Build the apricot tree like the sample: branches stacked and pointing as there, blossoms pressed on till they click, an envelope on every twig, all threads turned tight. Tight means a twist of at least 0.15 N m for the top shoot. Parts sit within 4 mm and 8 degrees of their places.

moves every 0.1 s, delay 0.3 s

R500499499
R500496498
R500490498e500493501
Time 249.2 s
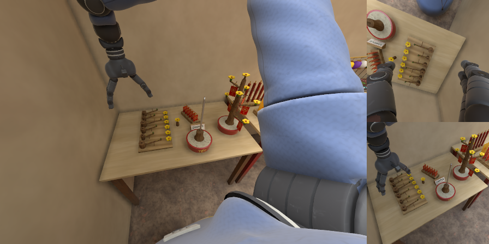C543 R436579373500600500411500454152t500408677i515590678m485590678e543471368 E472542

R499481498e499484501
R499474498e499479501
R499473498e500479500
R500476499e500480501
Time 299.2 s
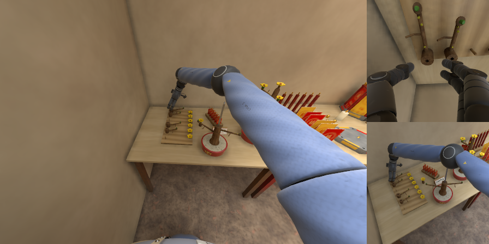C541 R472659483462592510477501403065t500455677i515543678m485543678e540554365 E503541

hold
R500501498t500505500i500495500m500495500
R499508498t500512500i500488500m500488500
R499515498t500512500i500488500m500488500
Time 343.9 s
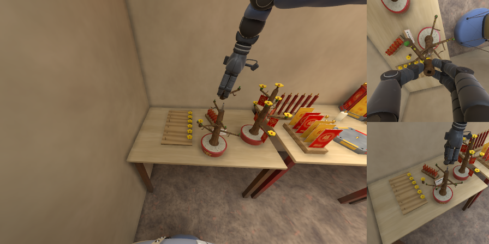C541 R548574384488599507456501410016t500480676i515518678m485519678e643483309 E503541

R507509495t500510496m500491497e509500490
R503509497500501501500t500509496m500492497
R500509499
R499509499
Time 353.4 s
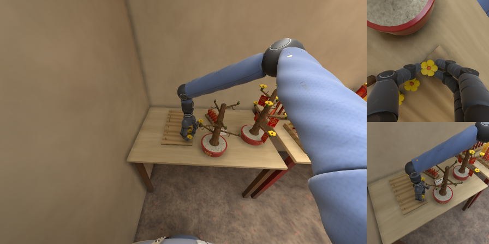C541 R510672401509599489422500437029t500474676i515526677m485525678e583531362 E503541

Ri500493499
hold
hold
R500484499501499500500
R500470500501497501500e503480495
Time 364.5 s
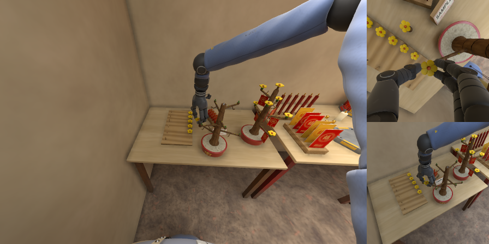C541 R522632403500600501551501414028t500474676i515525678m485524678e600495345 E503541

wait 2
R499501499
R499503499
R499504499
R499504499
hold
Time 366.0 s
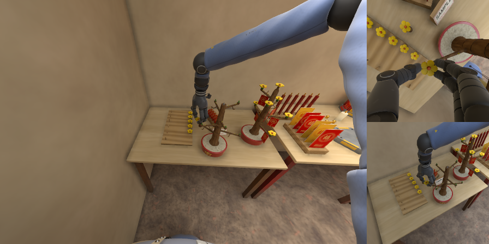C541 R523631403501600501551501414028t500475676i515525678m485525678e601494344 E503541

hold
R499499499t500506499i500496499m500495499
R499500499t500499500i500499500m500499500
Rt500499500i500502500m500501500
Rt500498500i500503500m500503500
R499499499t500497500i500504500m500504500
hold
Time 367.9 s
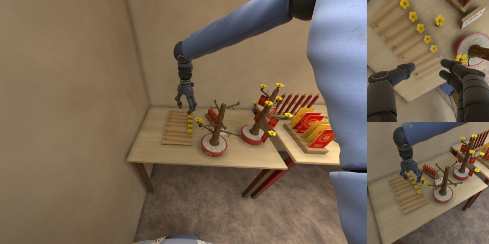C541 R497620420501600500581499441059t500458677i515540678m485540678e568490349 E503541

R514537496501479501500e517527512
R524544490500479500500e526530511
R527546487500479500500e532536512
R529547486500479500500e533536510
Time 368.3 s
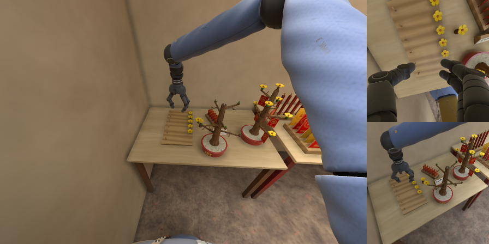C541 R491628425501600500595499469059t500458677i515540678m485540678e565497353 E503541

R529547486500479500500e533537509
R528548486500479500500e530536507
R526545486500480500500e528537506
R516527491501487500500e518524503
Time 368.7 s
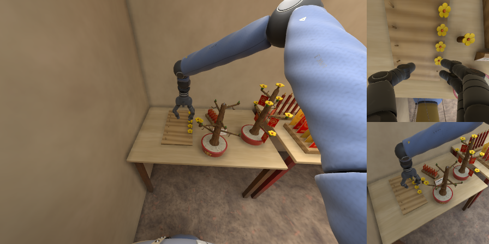C541 R502648420500600500600500500059t500458677i515540678m485540678e578511357 E503541

R506508496e506512502
R499498499e499503501
hold
R499500500t500504500i500495500m500495500
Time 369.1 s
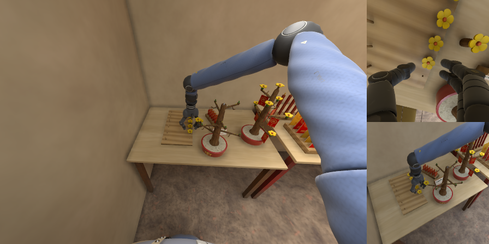C541 R511663415500600501597500523059t500458677i515540678m485540678e586520358 E503541

R498508499t500512500i500487500m500487500
R497515499t500512500i500487500
R498518499t500512500i500487500m500487500
R498517499t500501499i500498499m500498499
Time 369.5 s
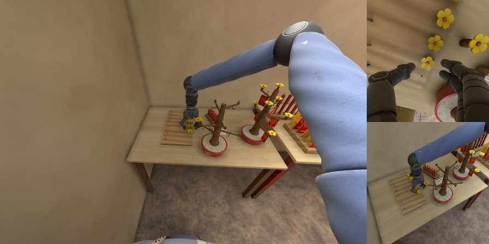C541 R511664416500600501597500523055t500460677i515538678m485538678e586521359 E503541

R499511498t500505499i500496499m500496499
Rt500501500i500498500m500498500
Rt500506499i500495499m500495499
Rt500508498i500493498m500493498
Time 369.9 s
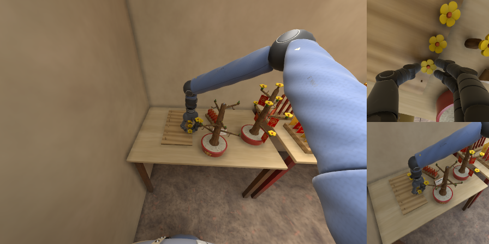C541 R511671415500600501597500523032t500471676i515526678m485526678e585526360 E503541

Rt500510497i500492498m500492498
Ri500492498
hold
hold
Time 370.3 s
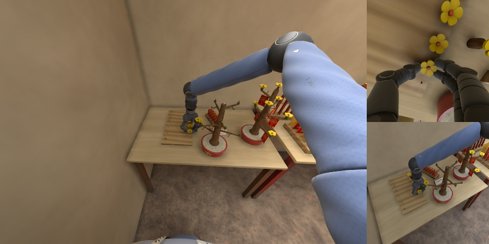C541 R511672415500600501597500523029t500473676i515524678m485524678e585526360 E503541

R500483500
R501467501
R504455502
R507452503500501499500
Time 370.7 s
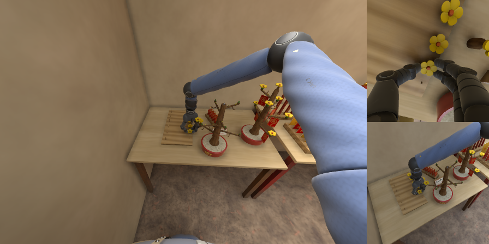C541 R511671415500600501597500523028t500473676i515523678m485524678e586525360 E503541

R512446505499502499500
R514443504499503499500
R515440500499504498500e507464484
R514438495499505497500e504463483
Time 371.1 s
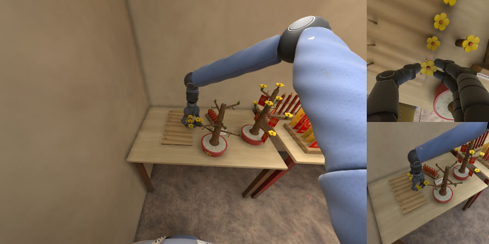C541 R513653417501600502598499522028t500473676i515523678m485524678e589512356 E503541

R513438492499505497500e505464482
R513438490498506498500e505467482
R512440487498506498500
R512443483499506498500
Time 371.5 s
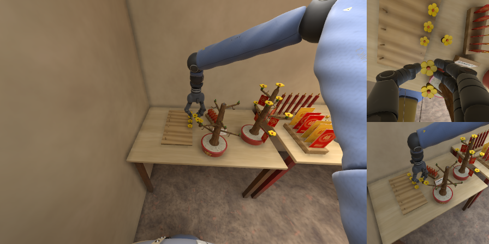C541 R520627416503600501599497516028t500473676i515523678m485524678e594496347 E503541

R511449475499506499500
R510455465500507501500
R509464454500507503500
R510469447501507504500e543487469
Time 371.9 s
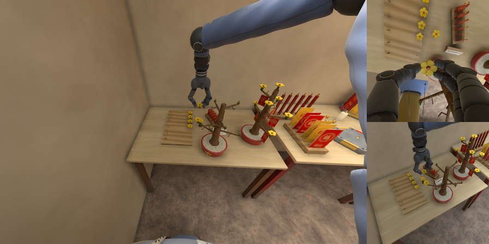C541 R526603410505600499600495507028t500473676i515523678m485524678e600483338 E503541

R514472446501508504500e547491466
R519473448501510505500e551496463
R526478452500511506500e554503462
R533483455499512505500
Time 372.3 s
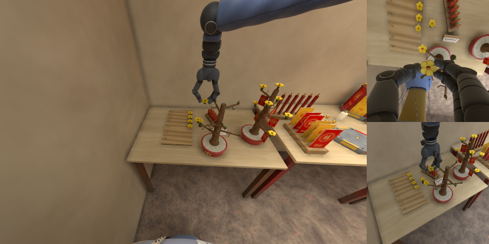C541 R530589391500600502600500497028t500473676i515523678m485524678e618476324 E503541

R538494461498511503500
R542507467498510500500
R544521476498508497500e533518478
R545531483497507496500e528519484
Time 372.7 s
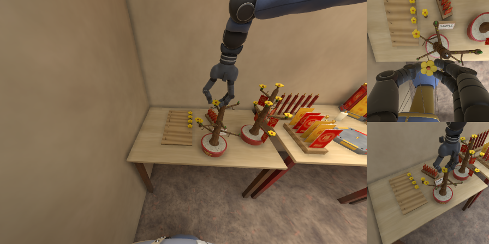C541 R542580372493600504598508481028t500473676i515523678m485524678e640478307 E503541

R544536490497506496500e525522490
R541536495498504496500e522523494
R534536498499503496500e517523497
R525531499499502497500e512519499
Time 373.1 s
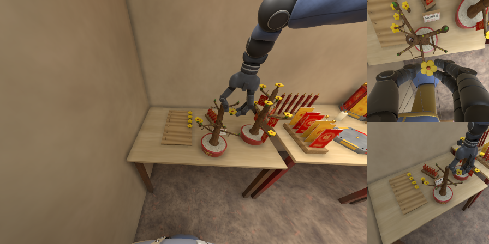C541 R561590363496600502595504469028t500473676i515523678m485524678e653486299 E503541

R512518499
hold
R499498499
hold
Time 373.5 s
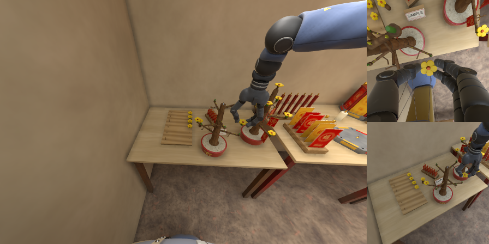C541 R574604363500600500594500465028t500473676i515523678m485524678e658493299 E503541

hold
R499499499
R499505500t500512496i500491497m500491497
R499516501
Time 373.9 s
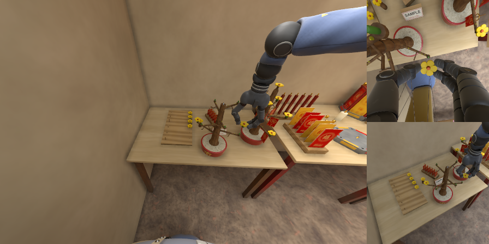C541 R575605363500600500594500466028t500473676i515523678m485524678e658493299 E503541

R500524502501499500500t500513496m500490497
R500525501
R500519500501499500500
R499513499e500507505
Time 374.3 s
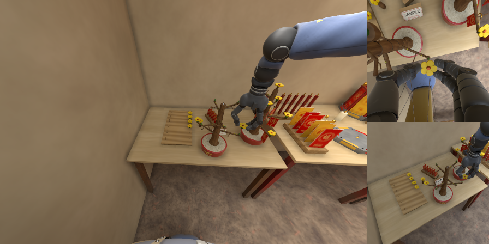C541 R575611363500600500594500466027t500474676i515523678m485524678e658496301 E503541

R499509499e499503503
R498508500e501505503
R499506499
hold
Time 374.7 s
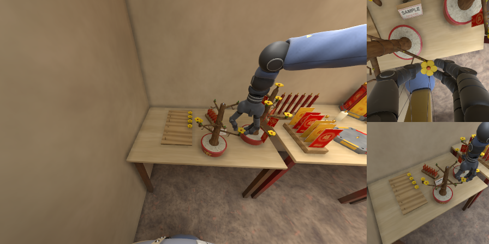C541 R575618364500600501594500467027t500474676i515523678m485524678e658499303 E503541

hold
hold
R499503499
R499507499
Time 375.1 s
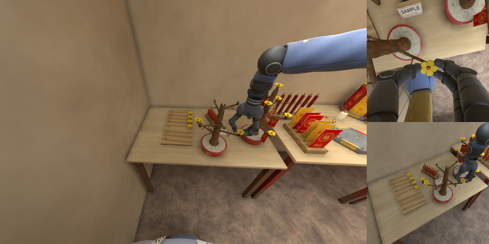C541 R575620364500600501594500467027t500474676i515523678m485524678e659500304 E503541

R499508500
R499506500
hold
hold
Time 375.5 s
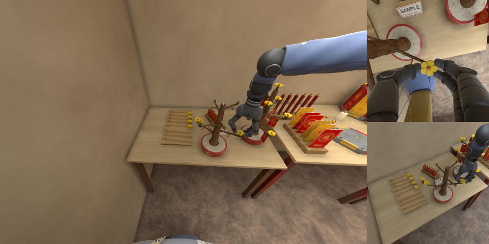C541 R575622364500600501594500467027t500474676i515524678m485524678e659502304 E503541

R499500499
R499496499
R498494499
R498493499
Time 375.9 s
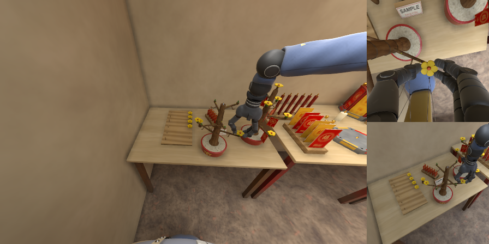C541 R575622364500600501594500467027t500475676i515524678m485524678e659502305 E503541

hold
hold
hold
R500499499t500509497i500493498m500492498
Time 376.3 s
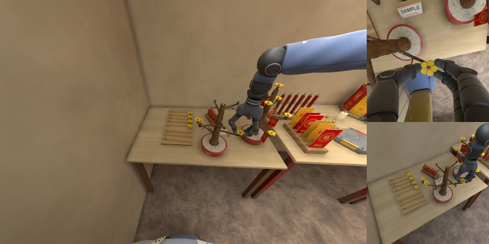C541 R575621364500600501594500467027t500474676i515524678m485524678e659501304 E503541

R500500499t500503499i500497499m500497499
R499500499t500499500i500501500m500501500
Rt500498500i500502500m500502500
Rt500497500i500503500m500503500
Rt500497500i500504500m500503500
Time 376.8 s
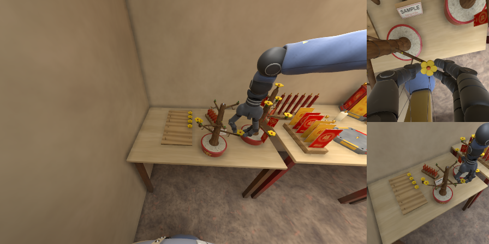C541 R575621364500600501594500467029t500473676i515524678m485524678e659501304 E503541

Rt500498500m500503500
R499496499t500497500i500504500m500504500
R496483497501500499500t500489500i500512500m500512500
R492467493501499498500e496482492
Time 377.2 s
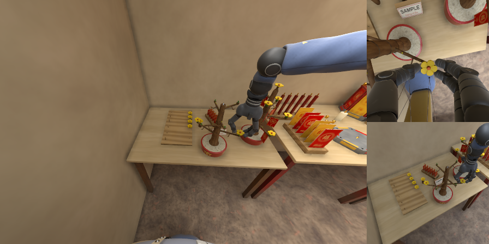C541 R575621364500600501594500467036t500470676i515528678m485528678e659501304 E503541

R485458489501498498500e492475491
R479456487501498498500e487473494
R471457490501497497500e480472502
R463462495501495497500e468462505
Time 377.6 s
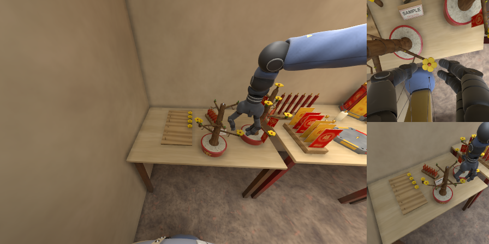C541 R573612362502600502595499468056t500460677i515538678m485538678e657494301 E503541

R456473504501494498500e458459511
R453483512500494498500e455469520
R452497518499495499500e456486531
R451508521498495499500e455497538
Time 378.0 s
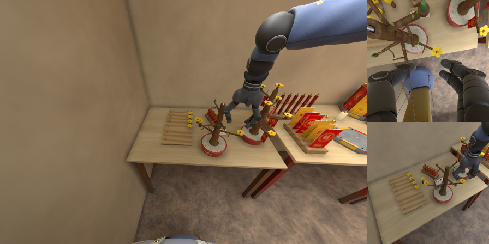C541 R560596359505600505596496473059t500459677i515540678m485540678e643478303 E503541

R450515523498494499500e453503541
R449519524498494499500e451508542
R448520525498495500500e450511540
R449521526498495500500e450513538
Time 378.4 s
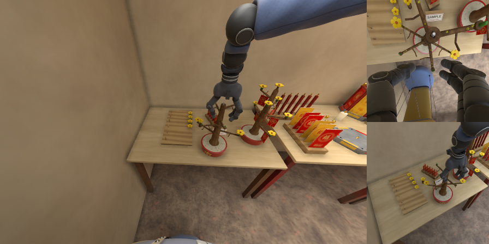C541 R541596367507600503598493481059t500459677i515540678m485540678e622473319 E503541

R453521528499493500500e454517535
R457521531499492500500e460525534
R464522537500490501500
R471523543501488502500
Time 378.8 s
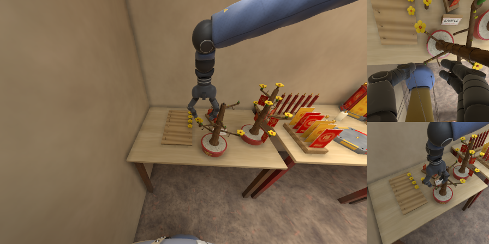C541 R520605378509600500599491489059t500458677i515540678m485540678e600478335 E503541

R479526545502488502500
R484529545502489502500
R491535542502491503500
R498540538502493503500
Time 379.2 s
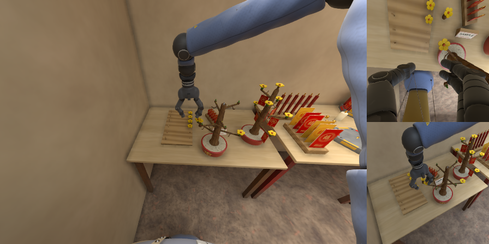C541 R506615395508600500600492505059t500458677i515540678m485540678e585487345 E503541

R504545535502495503500e494533517
R509548533502496502500
R514549530501496502500
R518551528500495502500
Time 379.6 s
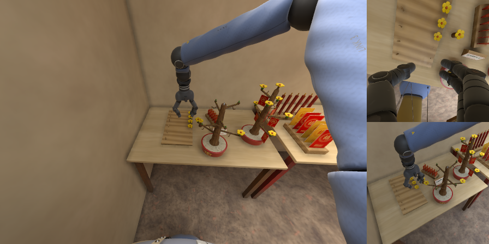C541 R502630412505600501598495517059t500458677i515540678m485540678e578500353 E503541

R519550527500495502500
R519548525500496502500
R512531516501497501500
R506512506
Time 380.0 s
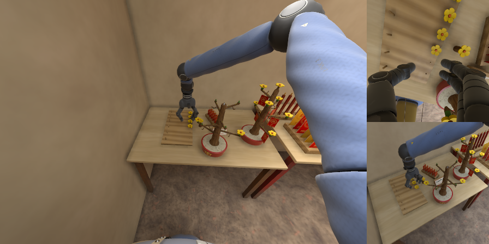C541 R508652425502600500597498524059t500458677i515540678m485540678e577515359 E503541

hold
hold
R501499499
hold
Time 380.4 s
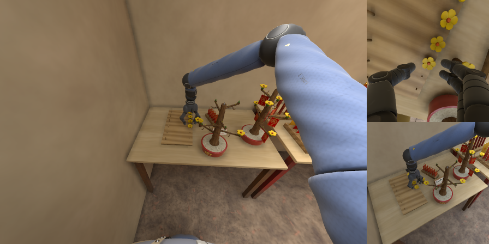C541 R511663430501600500596499527059t500458677i515540678m485540678e577521360 E503541

hold
R500499500
hold
R500499499
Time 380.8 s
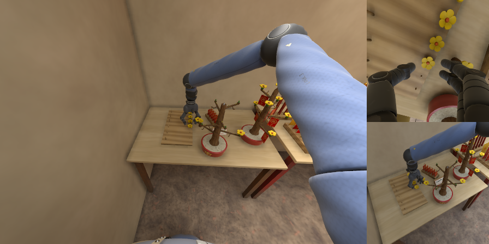C541 R512663431501600501596499527059t500458677i515540678m485540678e577521361 E503541

R500499499
hold
R499502499t500507500i500493500m500492500
R498510498t500512500i500488500m500488500e504520504
R498517498t500512500i500488500m500488500e505529506
R499520498t500512500i500488500m500488500e503529506
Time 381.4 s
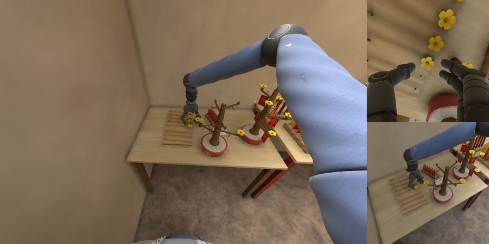C541 R512664431501600501596499527056t500460677i515539678m485539678e578522361 E503541

R499514499t500501500i500499500m500499500e502522504
R499507499t500505499i500496499m500496499
Rt500508497i500495498m500494498
Rt500510497i500492498m500492498
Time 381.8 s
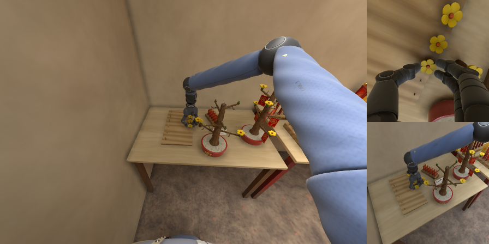C541 R512671430501600500596499527031t500473677i515526678m485526678e580531362 E503541

hold
Rm500493498
hold
hold
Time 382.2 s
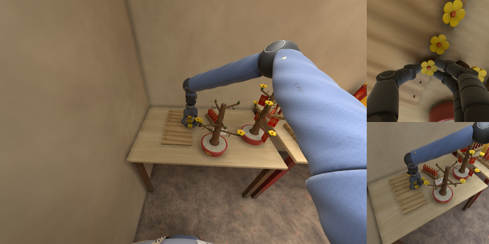C541 R512671430501600501596499527028t500474676i515525677m485524678e580532363 E503541

hold
hold
R499498499
R498497499
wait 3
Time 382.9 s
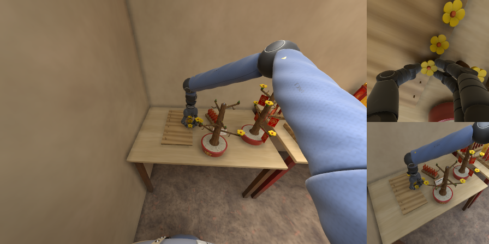C541 R512671430501600501596499527028t500474676i515525677m485524678e580532363 E503541

R500485498
R499470497500501500500
R499458494
R499455490500502500500
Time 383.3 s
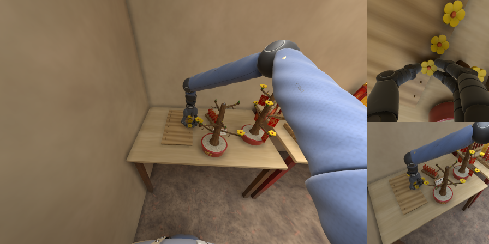C541 R512671430501600501596499527028t500474676i515525677m485524678e580530362 E503541

R499450486500503500500
R499447483499504500500
R498444481499504500500
R498444479499504500500
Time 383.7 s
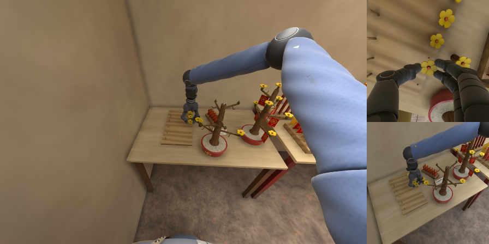C541 R512654427500600501597499525028t500474676i515525677m485524678e585518358 E503541

R500446475499504500500e512468485
R502449471499504500500e514470484
R505453466499505499500e519472482
R508458460499505500500e523477481
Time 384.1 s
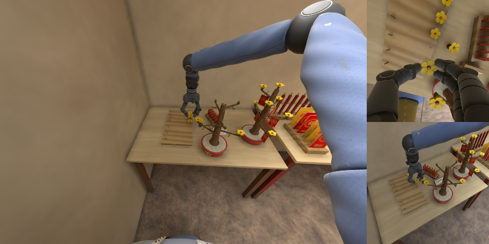C541 R511631419500600501598500519028t500474676i515525678m485524678e591504352 E503541

R510462456499504500500e526479479
R511465454499504500500e527480478
R512466453499504499500
R512466452498505499500e525480476
